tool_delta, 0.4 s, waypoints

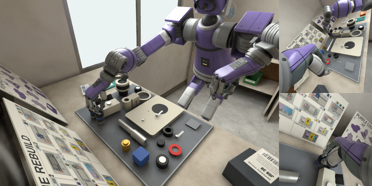R -180 426 515, -1 100 -2, -87 -1 -49, 4, tips 15 37 125, 24 56 125, 6 56 125, -10 40 67. L 268 297 426, 0 100 0, 100 0 6, 12, tips 15 -28 125, 15 -66 126, 7 -44 74, -10 -40 66. Base. Camera 514, -1 55 83, 100 1 0

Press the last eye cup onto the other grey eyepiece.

R497498522502499500500t500500500i499501500m500501501r500500500 L499498501500500500500t500500500i500500500m500500500r500500500 B500500500
